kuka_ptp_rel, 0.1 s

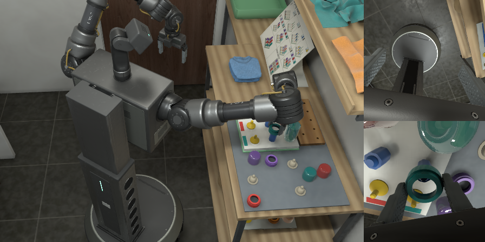R joints -23 118 7 113 -63 17 -31, 386 -543 120, 0 0 -100, -41 -91 0, 53. L joints 152 -4 -123 110 -31 46 -149, 386 -9 286, 0 0 -100, 0 -100 0, 110. Torso joints 674. Base. Camera -781 -737 1458, 56 32 -76, 52 -85 2

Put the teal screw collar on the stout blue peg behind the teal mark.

R: PTP_REL {A1 -1.51, A2 -0.34, A3 0.20, A4 0.02, A5 0.95, A6 -1.07, A7 0.20}
R: GRIP(47.1)
L: PTP_REL {A1 0.04, A2 0.08, A3 0.03, A4 0.12, A5 0.01, A6 -0.06, A7 0.04}
